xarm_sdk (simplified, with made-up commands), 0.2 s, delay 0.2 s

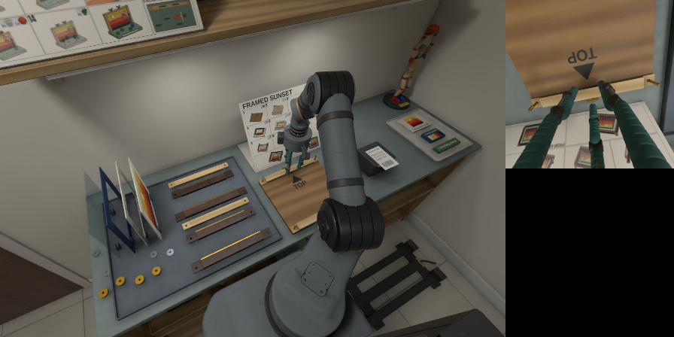R 529 -292 50, 1 0 -100, -53 85 -1, 49. Base. Head -26 50. Camera 10 135 826, 58 -28 -77, -43 -90 0
arm.set_servo_cartesian([529.4, -292.4, 49.8, -179.5, 0.6, -148.2])
arm.set_gripper_position(323)
base.move(0.0, 0.0, 0.0)
head.move(-25.6, 50.4)

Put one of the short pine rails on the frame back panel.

arm.set_servo_cartesian([517.9, -219.6, 84.0, -180.1, 0.1, -148.2])
base.move(0.0, 0.1, 0.0)
head.move(-25.5, 50.4)
